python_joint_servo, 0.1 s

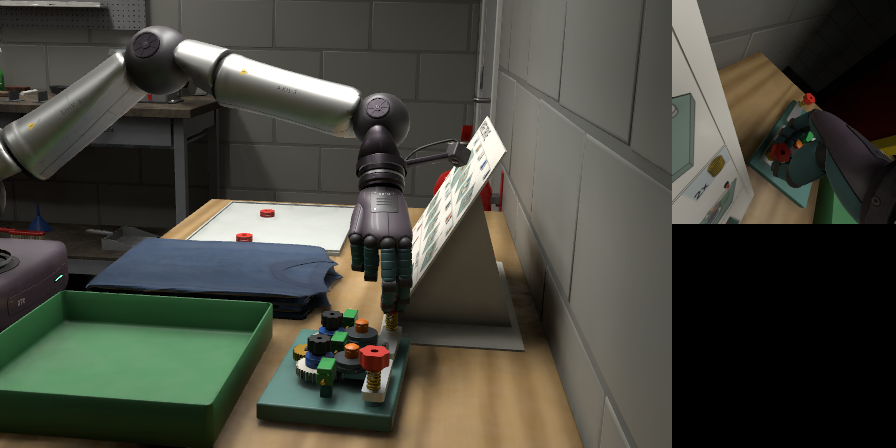R joints -15 55 -38 54 -7 68 80, 699 -124 84, 1 0 -100, 10 -99 0, 24, tips 15 27 124, 24 66 125, 6 67 126, -10 42 56, -22 42 51. Torso joints 566. Base. Camera 734 -1093 412, -11 97 -24, 99 12 2
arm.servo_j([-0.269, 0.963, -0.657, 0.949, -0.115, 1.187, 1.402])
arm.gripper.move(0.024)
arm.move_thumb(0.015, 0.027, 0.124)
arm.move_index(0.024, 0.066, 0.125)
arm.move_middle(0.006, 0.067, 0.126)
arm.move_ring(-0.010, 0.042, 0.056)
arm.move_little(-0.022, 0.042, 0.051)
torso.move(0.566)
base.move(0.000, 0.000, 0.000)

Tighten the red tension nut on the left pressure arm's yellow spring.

arm.servo_j([-0.271, 0.960, -0.655, 0.955, -0.117, 1.181, 1.395])
arm.gripper.move(0.010)
arm.move_thumb(0.015, 0.030, 0.123)
arm.move_index(0.023, 0.064, 0.125)
arm.move_middle(0.006, 0.064, 0.125)
arm.move_ring(-0.010, 0.043, 0.056)
arm.move_little(-0.021, 0.042, 0.051)
